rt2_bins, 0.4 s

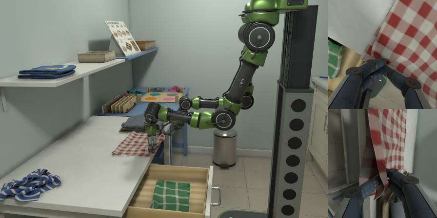R 585 -109 831, 81 17 -56, 55 11 83, 0, tips 0 -2 145, 12 4 147, -12 4 147. L 589 122 829, 1 0 -100, 46 -89 1, 0, tips 0 3 145, 12 -3 147, -12 -4 147. Base. Camera 210 1484 1451, 21 -94 -28, -98 -21 -3

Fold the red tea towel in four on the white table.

0 128 130 173 131 107 144 255 128 128 128 128 128 128 128 128 128 127 129 175 127 100 128 255 128 128 128 128 128 128 128 128 128 128 128 128
